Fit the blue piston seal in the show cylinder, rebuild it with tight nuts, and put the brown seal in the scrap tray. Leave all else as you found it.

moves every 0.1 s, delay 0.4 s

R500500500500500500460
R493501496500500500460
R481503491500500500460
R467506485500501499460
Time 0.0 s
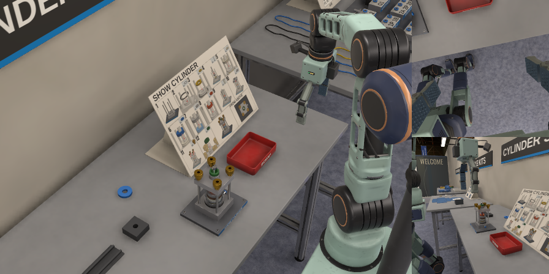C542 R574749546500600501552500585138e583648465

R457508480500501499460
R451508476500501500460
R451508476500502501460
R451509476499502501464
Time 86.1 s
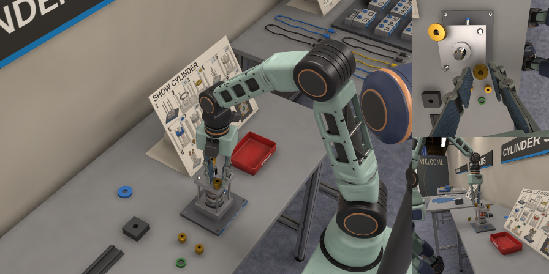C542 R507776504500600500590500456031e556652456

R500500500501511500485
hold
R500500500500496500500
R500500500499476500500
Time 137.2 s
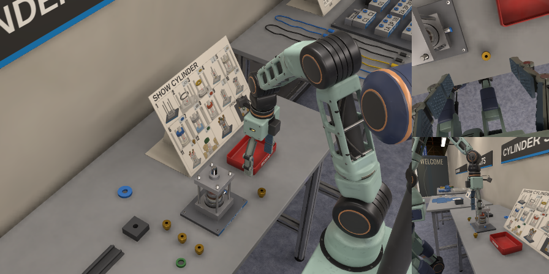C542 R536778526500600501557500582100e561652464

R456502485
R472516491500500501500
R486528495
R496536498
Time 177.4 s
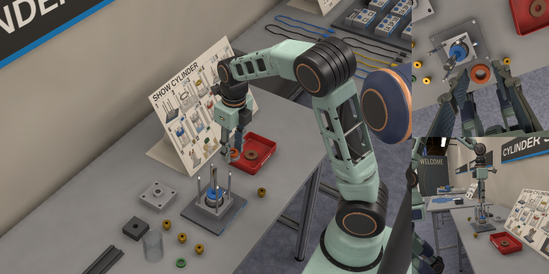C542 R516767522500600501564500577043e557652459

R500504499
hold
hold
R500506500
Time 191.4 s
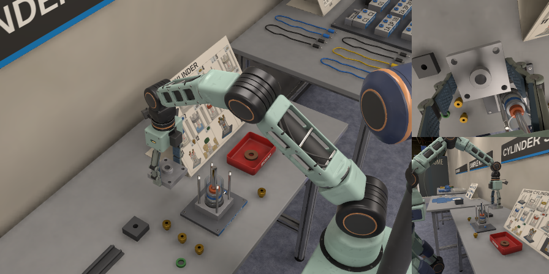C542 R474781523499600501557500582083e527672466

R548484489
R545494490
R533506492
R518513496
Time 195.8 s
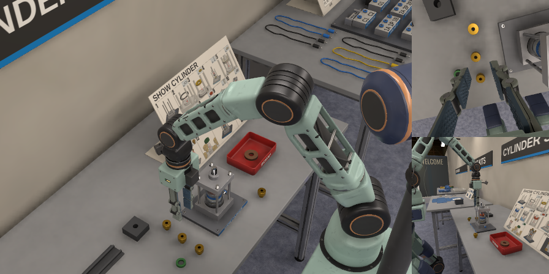C542 R483790487501600500556499583037e537661449

R500504500500500501500
hold
hold
R500507499
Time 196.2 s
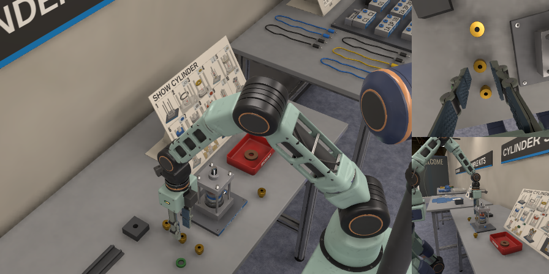C542 R482806485501600500556499583037e526670451

R500513499
R500514499
R500511500500500500479
R500506501
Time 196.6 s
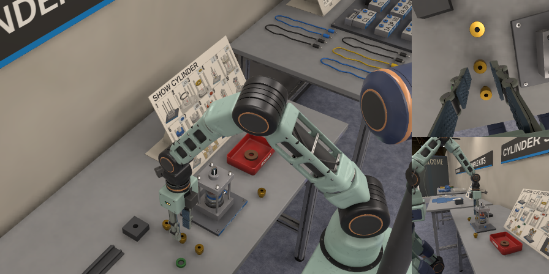C542 R482806485500600500556500583037e526669451

hold
hold
hold
hold
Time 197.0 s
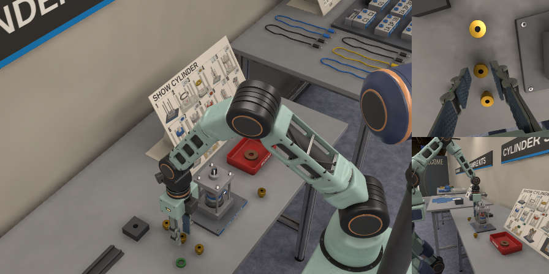C542 R482812485500600500557500582030e523673453

hold
R501491500500497500490
R501481500500492500500
R503472503500482500500
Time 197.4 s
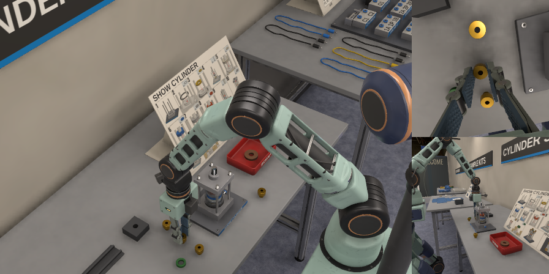C542 R482812485500600500557500582023e523672453

R506468506500472500500
R510462510499465500500
R514456514499461499500
R516454516499458499500
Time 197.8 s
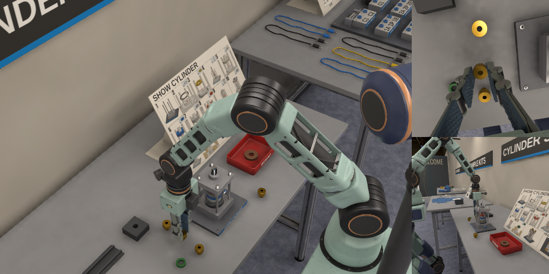C542 R483805485500600501544500590023e528668453

R517456517500456499500
R519459519500455499500e533484503
R522461522499453499500e531487502
R526467524499453499500e529489503
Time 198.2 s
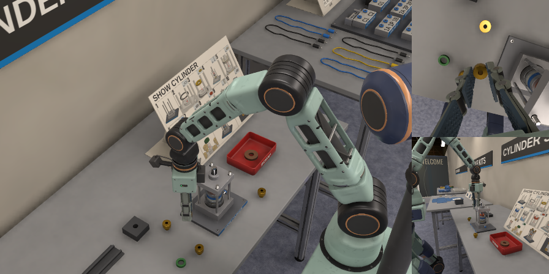C542 R488786491499600500488500599023e543658457

R530471529500452500500
R533477531499454500500
R533485531499457499500
R530501529500459499500
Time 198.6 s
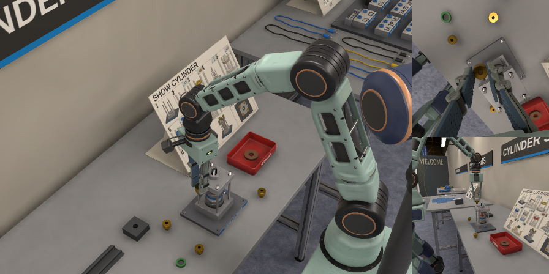C542 R498770500500600500427500568023e557652459

R526515525501460500500
R516522515500465500500
R507520506500471500500
R502512501501483500500
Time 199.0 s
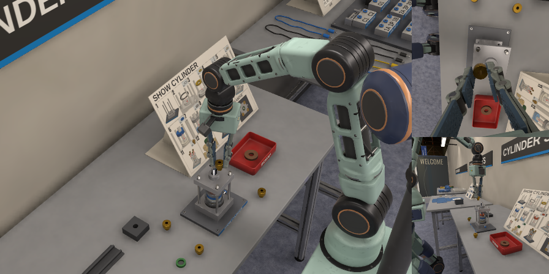C542 R512764513500600499400500509023e565650461

R500503500501494500500
hold
hold
R499504500
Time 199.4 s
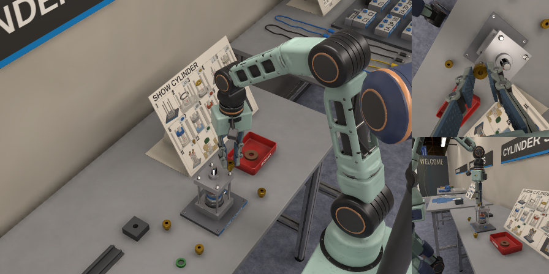C542 R516772517500600500405500468023e564651465

R500508499
R500509499
R500508500500504500500
R500505500500523500500
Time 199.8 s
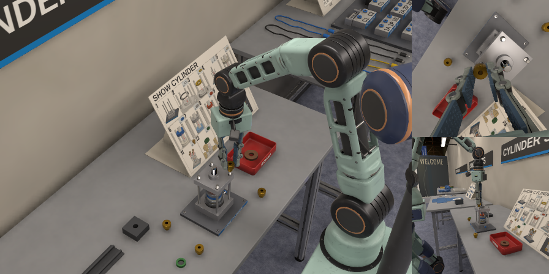C542 R516772517500600500406500467023e564651465

R499502500500544500500
R499502500501553500500
R499502500501555500500
R499502501500557500500e491501494
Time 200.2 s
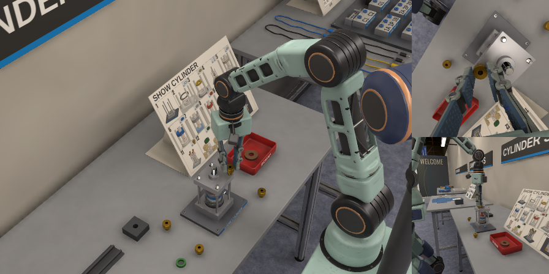C542 R516775517500600500404500473023e563652467

R499502501500556500500
R500502501501555500500
R500502501501556500500
R500502501501556500500
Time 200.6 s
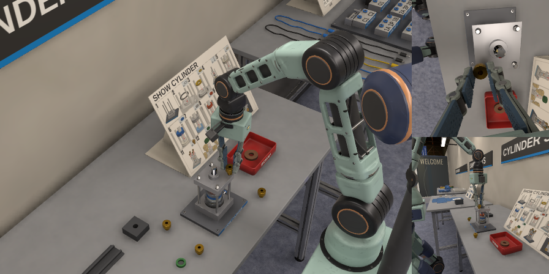C542 R516775517499600500419500558023e560652464

R500502501501556500500
R500502501501556500500
R500502501501555500500
R501502501501555500500
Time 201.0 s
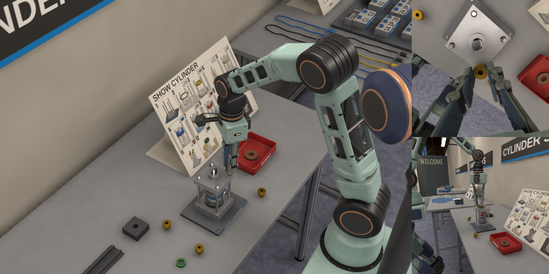C542 R516775517499600500488500599023e557652462

R501502501501556500500
R501501501501556500500
R501501501501555500500e488504490
R501501501501555500500
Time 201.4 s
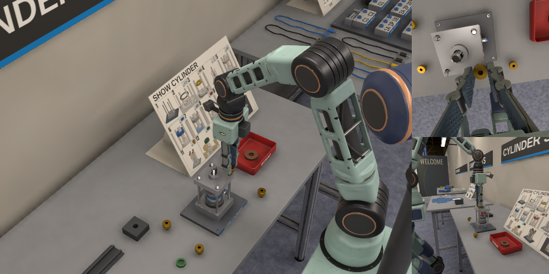C542 R516775517499600500565500576023e555653460

R501501501501555499500
R501501501501556499500
R501501501501556500500
R501501500501555500500
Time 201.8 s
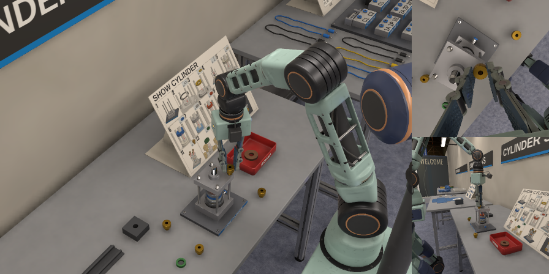C542 R516775517499600500600501503023e551654456

R501501500501555500500
R501500500501555500500
R500500500501555500500
R500500500501554500500e479512483
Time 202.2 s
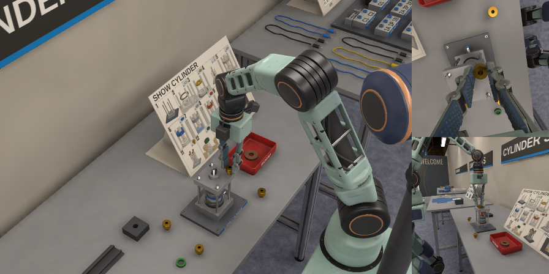C542 R516776517500600499569500428023e546656452

R500500500502550499500
R500500500502531499500
R500500501501512500500
R500500501501502500500
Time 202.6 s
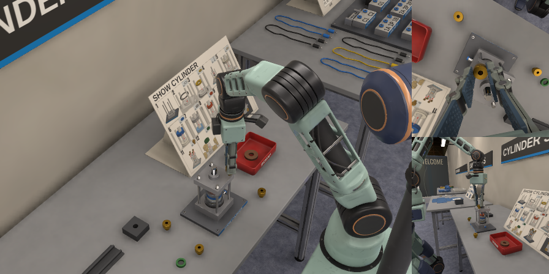C542 R517776517499600499492499400023e538660446

hold
hold
R500500501500500500510
R500500501500500500508
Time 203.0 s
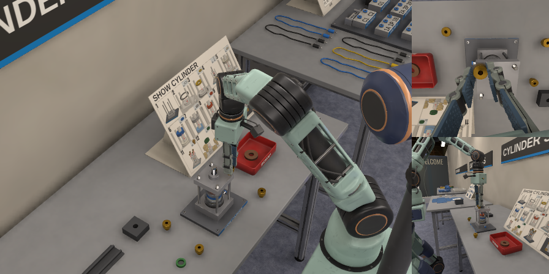C542 R517776517500600500464500407023e535662444

hold
hold
R500500499500496500500
R500500499500477500500
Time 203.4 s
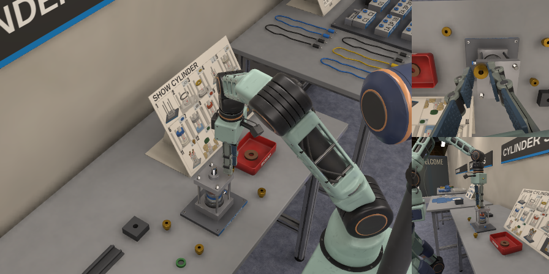C542 R517776517500600499464499407031e535662444

R500500500500456500500
R500500500500447499500
R500500500499446499500
R499500500499445500500
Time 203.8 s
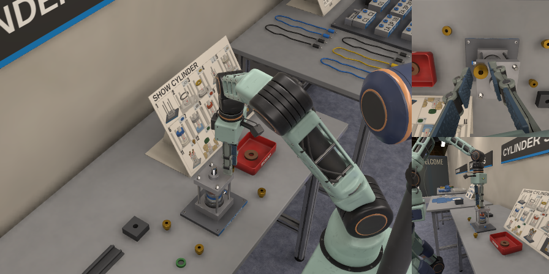C542 R517776517500600500471500404031e535662444

R500500501499445500500
R500500501499445500500
R500500500499445500500
R500500500499446500500
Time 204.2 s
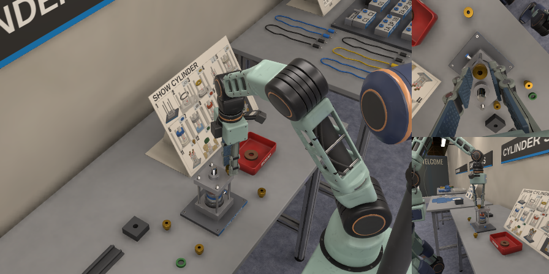C542 R516776517501600500547500412031e542658449

R500500500499445500500e508497507
R500500500500446500500
R500500500500446500500
R500500500499446500500
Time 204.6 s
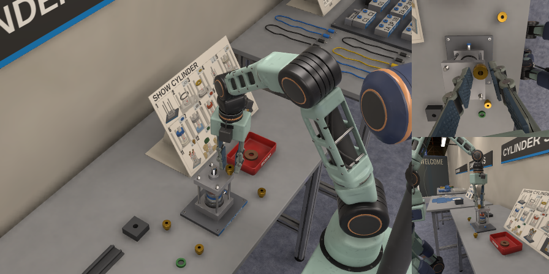C542 R516776517500600500597500476031e549655455

R499500500499446499500
R500500500499446499500
R500500500499445500500
R500500500499445501500
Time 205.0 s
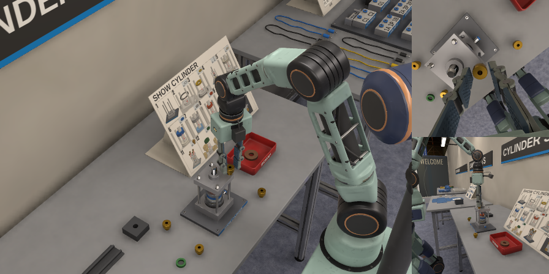C542 R516776517500600500577500564031e554653459

R500500500500445500500e505499503
R500500500500445500500
R500500499499444500500
R501500500499445500500
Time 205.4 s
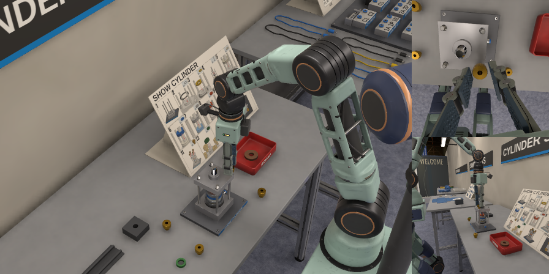C542 R516775517500600500506500600031e557653462

R500500500499446500500
R499500500500446500500
R500500500500445500500
R501499499499445500500
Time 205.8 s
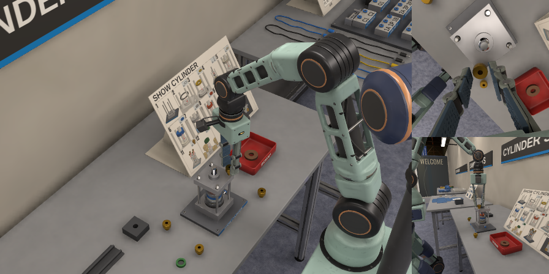C542 R516775517500600500430500571031e559652464

R500499499499449500500e502500502
R499500500500468501500
R499501500500489501485
hold
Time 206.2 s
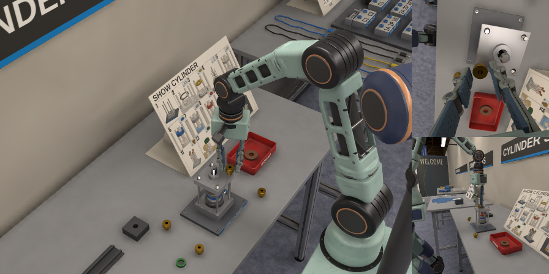C542 R516775517500600500400500497031e562652466

hold
hold
hold
hold
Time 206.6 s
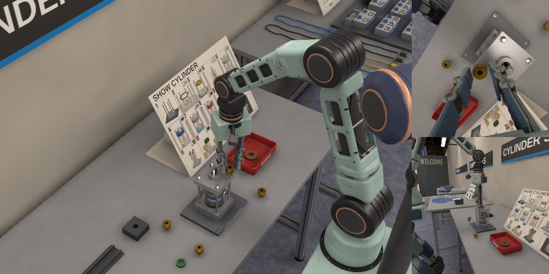C542 R516775517500600500405500468030e562652466

R500499500500504500500
R500500500500523500490
R500500500500544499500
R500500500500553499500
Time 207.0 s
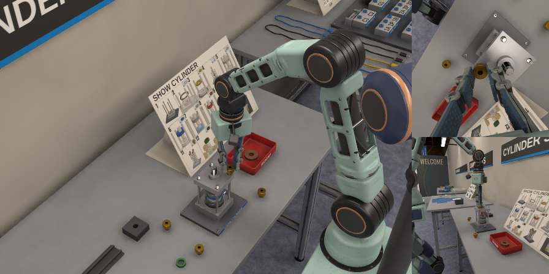C542 R516775517500600500405500469024e562652466

R500500500501555500500
R500500500501555499500
R500500500500556499500
R500500500500555500500
